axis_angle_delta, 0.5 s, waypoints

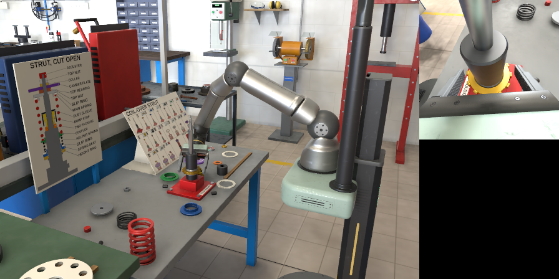R 550 95 812, -21 78 -59, 97 26 0, 97. Base. Camera -172 1387 1483, 41 -84 -34, -90 -44 -1

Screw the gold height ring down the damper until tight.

position: 0.0 -0.1 0.1; rotation: -0.01 0.00 1.00 22.2; gripper: 6.1
base: 0.0 0.0 0.0
